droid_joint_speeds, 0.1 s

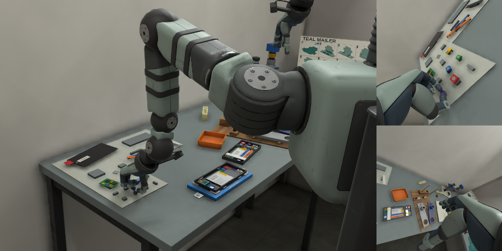R joints 142 -3 57 75 61 -23 -11, 561 12 403, 0 0 -100, 100 0 0, 81, tips 13 -10 103, 18 89 104, 3 90 105, -11 90 102. L joints 116 33 -8 116 19 40 21, 391 438 13, 0 0 -100, -66 -75 0, 3, tips 15 -26 91, 15 -47 92, 5 -37 62, -8 -34 55. Torso joints 821. Base. Camera -569 402 618, 92 -10 -38, -9 -99 5

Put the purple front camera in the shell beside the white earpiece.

[0.00, 0.00, 0.00, 0.00, 0.00, 0.00, 0.00, 0.00, 0.000, 0.000, 0.000, 0.000, 0.000, 0.000, 0.000, 0.000, 0.000, 0.000, 0.000, 0.000, 0.00, 0.00, 0.00, 0.00, 0.00, 0.00, 0.00, 1.00, -0.004, -0.010, 0.001, 0.000, 0.000, 0.000, 0.000, 0.000, -0.010, 0.000, 0.000, 0.000, 0.000, 0.000, 0.000, 0.00]
